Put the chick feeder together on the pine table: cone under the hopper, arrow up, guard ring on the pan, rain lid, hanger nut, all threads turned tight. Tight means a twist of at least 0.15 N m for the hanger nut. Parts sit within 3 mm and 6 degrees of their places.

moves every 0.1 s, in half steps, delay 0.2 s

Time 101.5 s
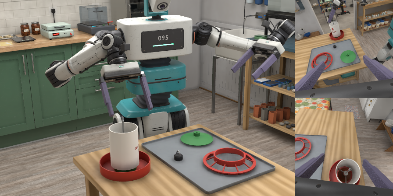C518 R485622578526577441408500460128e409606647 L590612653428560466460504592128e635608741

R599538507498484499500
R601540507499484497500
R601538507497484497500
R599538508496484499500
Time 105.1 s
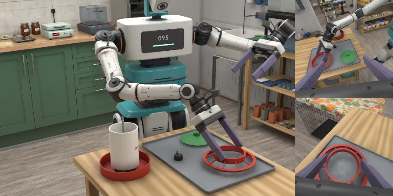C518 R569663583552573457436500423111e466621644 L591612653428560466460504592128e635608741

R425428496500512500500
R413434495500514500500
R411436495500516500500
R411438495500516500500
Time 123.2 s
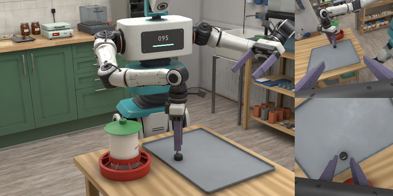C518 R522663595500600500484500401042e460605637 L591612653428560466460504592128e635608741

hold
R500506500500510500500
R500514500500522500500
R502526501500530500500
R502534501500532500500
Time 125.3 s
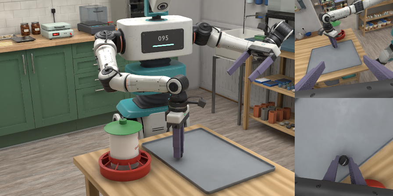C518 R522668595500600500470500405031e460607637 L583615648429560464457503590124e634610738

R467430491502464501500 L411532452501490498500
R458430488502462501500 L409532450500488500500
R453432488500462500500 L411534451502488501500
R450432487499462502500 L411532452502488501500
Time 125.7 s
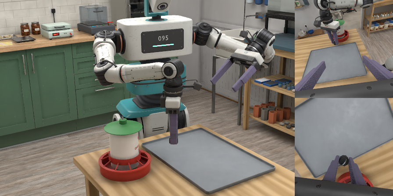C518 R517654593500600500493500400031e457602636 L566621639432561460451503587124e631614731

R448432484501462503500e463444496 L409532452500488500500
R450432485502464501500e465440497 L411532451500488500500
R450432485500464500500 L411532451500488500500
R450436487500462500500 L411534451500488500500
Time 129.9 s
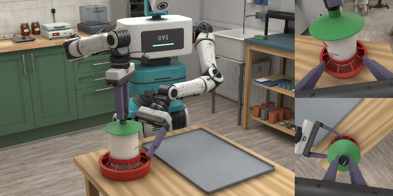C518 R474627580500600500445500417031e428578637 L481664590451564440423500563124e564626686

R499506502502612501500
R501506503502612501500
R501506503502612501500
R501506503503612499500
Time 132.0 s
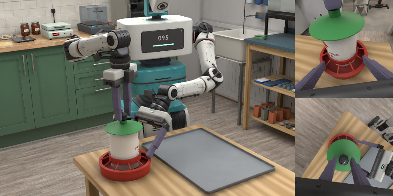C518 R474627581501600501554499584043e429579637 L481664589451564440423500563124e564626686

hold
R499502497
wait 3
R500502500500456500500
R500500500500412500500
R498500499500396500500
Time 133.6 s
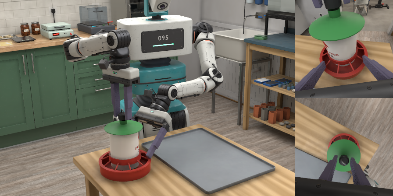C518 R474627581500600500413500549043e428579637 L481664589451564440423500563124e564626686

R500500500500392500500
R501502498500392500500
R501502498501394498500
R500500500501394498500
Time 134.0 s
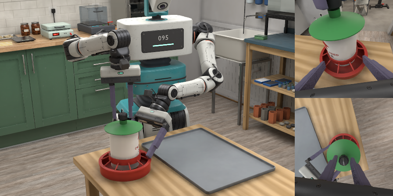C518 R474627581500600500402500481043e428578637 L481664589451564440423500563124e564626686

R500500500500394500500
R500500500500394500500
R501500498500394500500
R499500497500394500500
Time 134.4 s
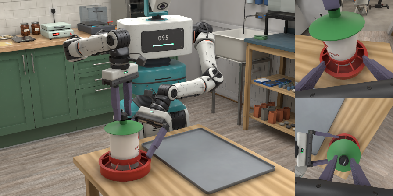C518 R474627581500600500454500411043e429578637 L481664589451564440423500563124e564626686

R500502500500392500500
R500502500500392500500
R500500500501394498500
R499500497501394498500
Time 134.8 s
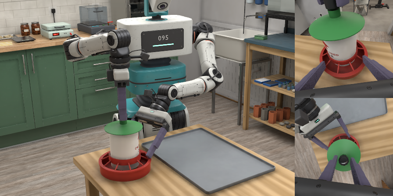C518 R474627580500600500522500403043e429578637 L481664589451564440423500563124e564626686

R499500497500394500500
R500502500500394500500
R500500500500392500500
R500500500500392500500
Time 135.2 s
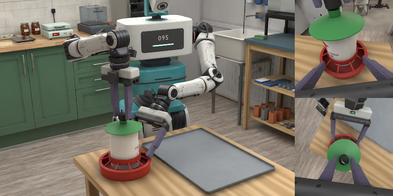C518 R474627580501600500586500448043e428578637 L481664589451564440423500563124e564626686

R501500498500400500485
R501502498500434500500
R500502500500472500500
hold
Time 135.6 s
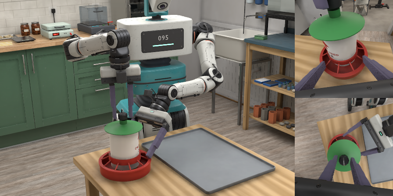C518 R474627580500600501595499530043e429578637 L481664589451564440423500563124e564626686

hold
hold
R498500499500500500495
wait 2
R498500499500544500506
R500500500500590500500
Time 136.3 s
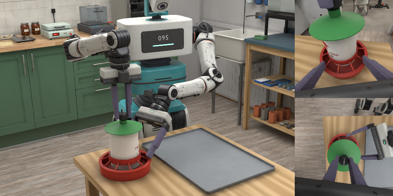C518 R474627580500600500593500536031e428578637 L481664589451563440423500563124e564626686

R500500500500606500500e497494501
R500500500500606500500
R500500500500606500500
R500500500502606501500
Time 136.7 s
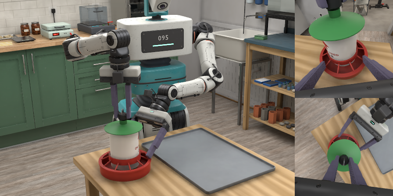C518 R474627580500600500594500465031e428578637 L481664589451564440423500563124e564626686

R500500500502608501500
R500500500500608500500
R501502498500606500500
R501502498502606501500
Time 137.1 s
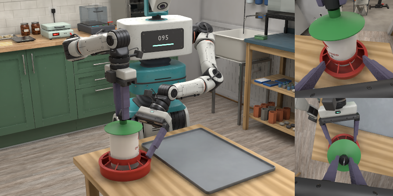C518 R474627580500600500549500413031e428578637 L481664589451564440423500563124e564626686

R501502498500608500500
R501502498500608500500
R501502498500606500500
R501502498500606500500
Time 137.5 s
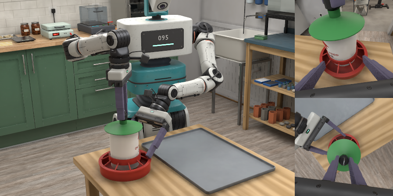C518 R474627581500600500461500408031e428578637 L481664589451563440423500563124e564626686

R501502498500606500500
R501502498500608500500
R501502498502608501500
R501502498502606501500
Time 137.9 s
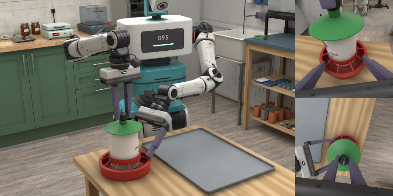C518 R474627581500600500411500454031e428579637 L481664590451563440423500563124e564626686

R501502498500606500500e500494500
R499502497500608500500
R499502497500608500500
R499502497499606502500
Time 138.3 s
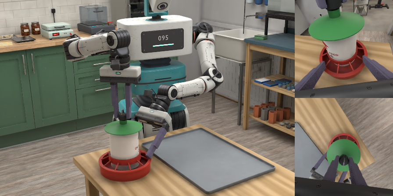C518 R474627581500600500405500532031e428578637 L481664590451563440423500563124e564626686

R499502497499606502500
R499502497500608500500
R499502497500608500500
R499502497502606501500
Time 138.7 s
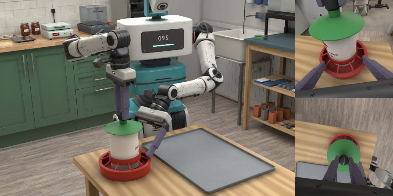C518 R474627581501600500467500594031e428578637 L481664590451563440423500563124e564626686

R499502497502606501500
R498502499500600500512
R498502499500566500500
R498502499502528501500
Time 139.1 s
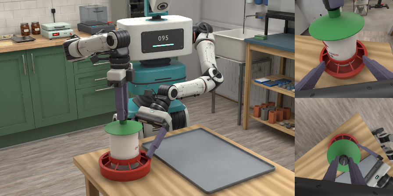C518 R474627580501600500543500590031e428579637 L481664589451563440423500563124e564626686

R500502500502508501500
hold
hold
hold
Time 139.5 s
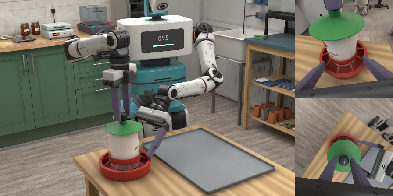C518 R474627580500600501555499584043e428579637 L481664589451563440423500563124e564626686

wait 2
R499500497500456500500
R499500497500410500500
R500500500500394500500
R500500500498392499500
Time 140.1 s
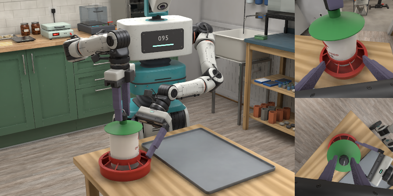C518 R474627580500600501534499594043e429579637 L481664589451563440423500563124e564626686

R500500500498392499500
R501502498500392500500
R501502498500394500500
R500502500500394500500
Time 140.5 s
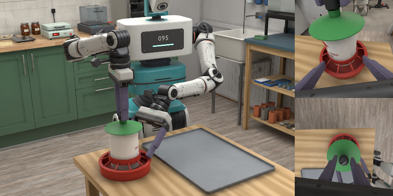C518 R474627580500600500447500584043e428579637 L481664589451563440423500563124e564626686

R498500499500392500500
R498500499500392500500
R501500498500392500500
R501500498500392500500
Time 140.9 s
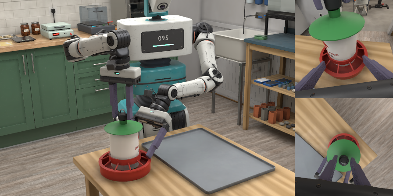C518 R474627580500600500402500520043e428579637 L481664589451563440423500563124e564626686

R501500498501394498500
R500502500501394498500
R500502500500392500500
R500500500500392500500
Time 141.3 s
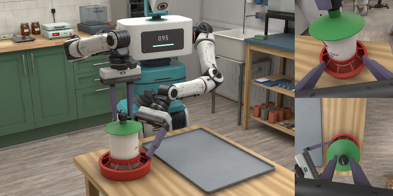C518 R474627580500600501412501452043e429579637 L481664589451563440423500563124e564626686

R500500500500392500500
R501500498500392500500
R501502498500394500500
R500502500501394498500
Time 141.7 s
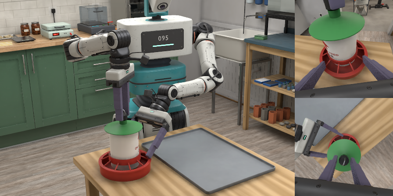C518 R474627581500600500475500403043e429579637 L481664589451563440423500563124e564626686

R498502499501392498500
R498500499500392500500
R501500498500392500500
R501500498500392500500
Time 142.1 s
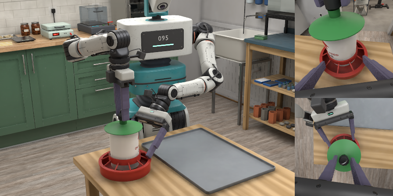C518 R474627580500600500561500421043e428579637 L481664589451563440423500563124e564626686

R500500500500394500500
R500500500500394500500
R500500500500392500500
R501502498500398500484e497492503
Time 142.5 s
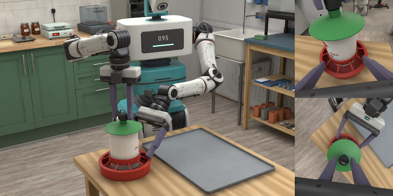C518 R474627580500600500599500489043e428579637 L481664589451563440423500563124e564626686

R501502498500434500500
R498500499500472500500
hold
hold
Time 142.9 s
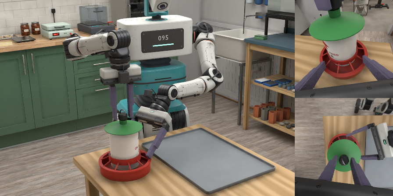C518 R474627580500600500592500538037e428578637 L481664589451563440423500563124e564626686

hold
R498500499500500500496
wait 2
R498500499500546500500
R498500499500590500500
R500502500500606500500
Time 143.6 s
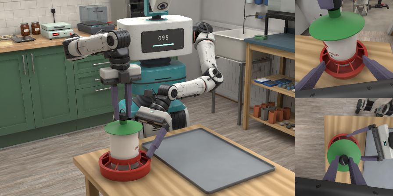C518 R474627580500600500593500536031e428578637 L481664589451563440423500563124e564626686

R500502500500608500500
R500502500502608501500
R500502500502606501500
R500502500500606500500
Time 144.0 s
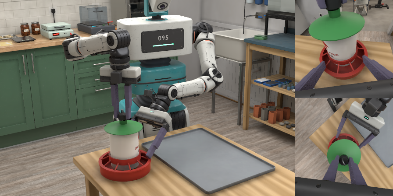C518 R474627580500600500591500458031e428578637 L481664589451563440423500563124e564626686

R500502500500608500500
R500502500500608500500
R501502498500608500500
R501502498500608500500
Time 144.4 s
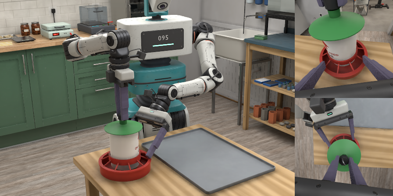C518 R474627580500600500523500403031e428578637 L481664589451563440423500563124e564626686

R501502498500608500500
R501502498500608500500
R501502498500608500500
R501502498500606500500
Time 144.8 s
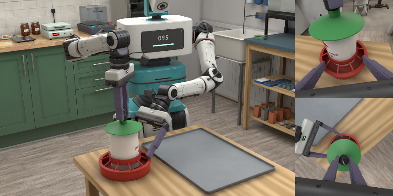C518 R474627581500600500445500416031e428579637 L481664590451563440423500563124e564626686

R501502498500606500500
R501502498500608500500
R501502498500608500500
R499502497500608500500
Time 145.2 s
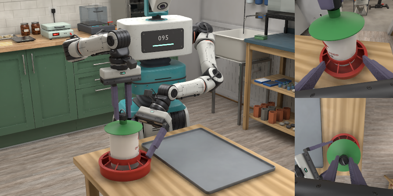C518 R474627581500600500404500471031e428579637 L481664590451563440423500563124e564626686

R499502497500608500500e500494500
R499502497500608500500
R499502497500608500500
R499502497500608500500
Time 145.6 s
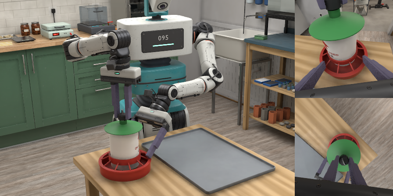C518 R474627581500600500413500550031e428579637 L481664590451563440423500563124e564626686

R499502497500608500500
R499502497500608500500
R499502497500608500500
R499502497500606500500
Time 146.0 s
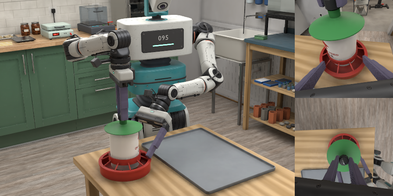C518 R474627580500600500486500599031e428579637 L481664590451563440423500563124e564626686

R498502499500600500512
R498502499500566500500
R498502499500528500500
R498502499500508500500
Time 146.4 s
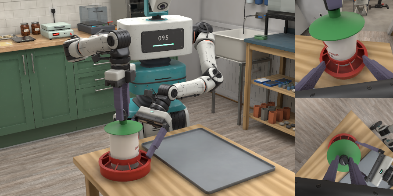C518 R474627580500600500551500586031e428579637 L481664589451563440423500563124e564626686

hold
hold
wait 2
R501500498500456500500
R501500498500410500500
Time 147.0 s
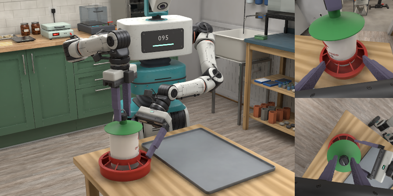C518 R474627580500600500554500584043e428579637 L481664589451563440423500563124e564626686

R500500500500394500500
R500500500500394500500
R500500500500394500500
R501502498500394500500
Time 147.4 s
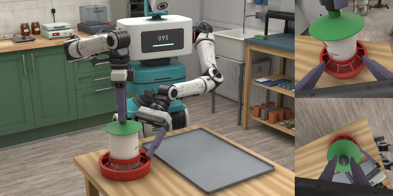C518 R474627580500600500485500599043e428579637 L481664589451563440423500563124e564626686

R501502498500392500500
R500502500500392500500
R500500500500394500500
R498500499500394500500
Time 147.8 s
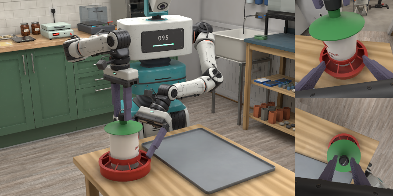C518 R474627580500600500424500565043e428579637 L481664589451563440423500563124e564626686

R501500498500394500500
R501500498501394498500
R501500498501392498500
R500502500500392500500
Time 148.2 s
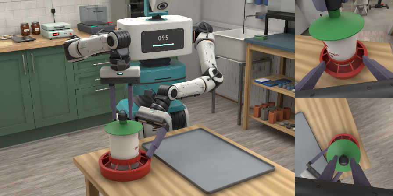C518 R474627580500600500402500481043e428579637 L481664589451563440423500563124e564626686

R500502500500394500500
R500500500500394500500
R500500500500394500500
R499500497500394500500
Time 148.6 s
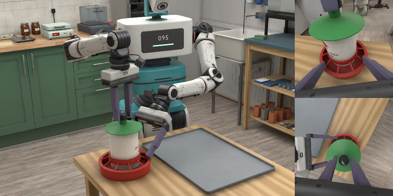C518 R474627580500600500445500416043e428579637 L481664589451563440423500563124e564626686

R499502497500394500500
R500502500501392498500
R500500500501392498500
R500500500500394500500
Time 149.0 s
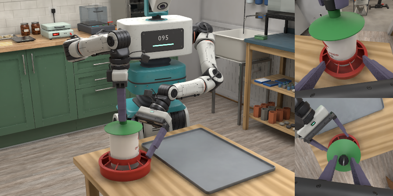C518 R474628580500600500522500403043e428579637 L481664589451563440423500563124e564626686

R501500498500394500500
R501500498500394500500
R500500500500394500500
R500502500500392500500
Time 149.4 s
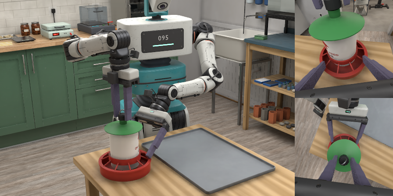C518 R474627580500600500580500440043e428579637 L481664589451563440423500563124e564626686

R498502499500392500500
R500502500500400500484
R500500500500436500500
R501500498500472500500
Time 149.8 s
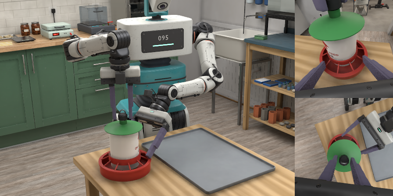C518 R474627580500600500597500524043e428579637 L481664589451563440423500563124e564626686

hold
hold
hold
hold
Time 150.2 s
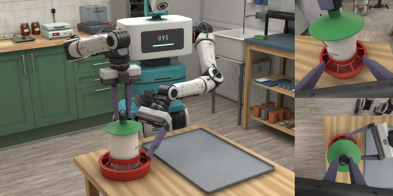C518 R474627580500600500593500536031e428579637 L481664589451563440423500563124e564626686

R501500498500544500500
R501500498500590500500e497494503
R499500497500606500500
R499502497500606500500
R499502497500606500500
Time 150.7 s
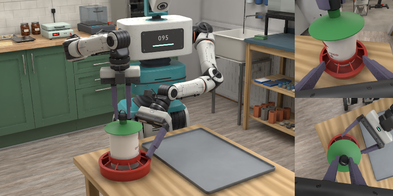C518 R474627580500600500600500494031e428578637 L481664589451563440423500563124e564626686

R501502498500606500500
R501502498500608500500
R500502500500608500500
R498502499502606501500
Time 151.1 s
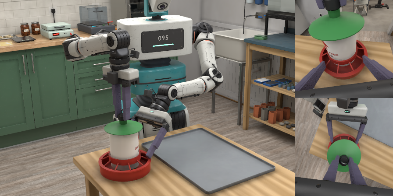C518 R474627580500600500565500424031e428578637 L481664590451563440423500563124e564626686

R498502499502606501500
R500502500500608500500
R501502498500608500500
R501502498500606500500
